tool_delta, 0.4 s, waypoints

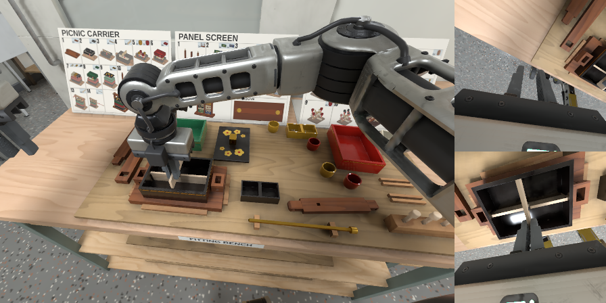R -125 351 270, 0 100 0, 99 0 -10, 4. L -395 256 255, 1 100 -1, 98 0 18, 24. Base. Head -10 46. Camera 450, 0 72 69, 100 0 0

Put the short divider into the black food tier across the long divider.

R500500528500500500496 L500500500 B500500500 E500500
